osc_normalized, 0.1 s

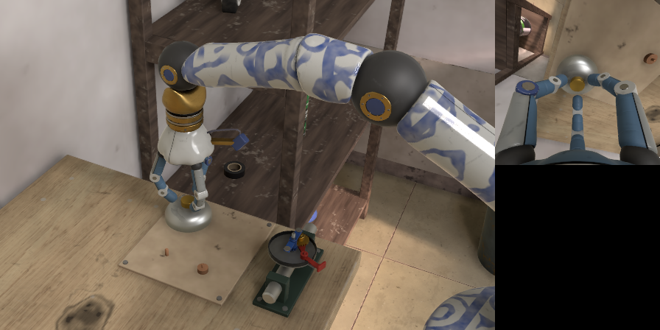R 664 124 56, -1 -1 -100, -17 99 -1, 37, tips 0 -26 146, 23 13 147, -23 13 146. Camera 16 754 784, 51 -62 -59, -76 -65 3

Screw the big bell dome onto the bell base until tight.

[0.000, 0.001, -0.015, 0.000, 0.000, 0.000, 0.48, 0.000, 0.000, 0.000, 0.000, 0.000, 0.000, 0.000, 0.000, 0.000]
